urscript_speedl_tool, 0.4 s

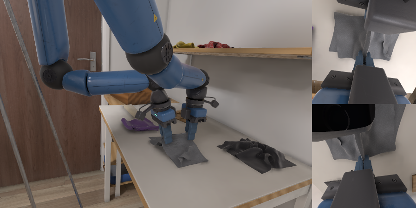R 158 289 657, 0 100 0, -45 0 89, 6. L 64 287 611, 25 96 12, 45 -1 -89, 11. Base. Camera 336, 2 25 97, 100 -8 0

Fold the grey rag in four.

speedl(in_tool([-0.003, 0.002, -0.031, 0.00, -0.03, 0.00]), a=5) # right
rq_move(250) # right
speedl(in_tool([0.010, 0.002, -0.030, 0.00, 0.00, 0.00]), a=5) # left
rq_move(240) # left
set_base([0.000, 0.000, 0.000])
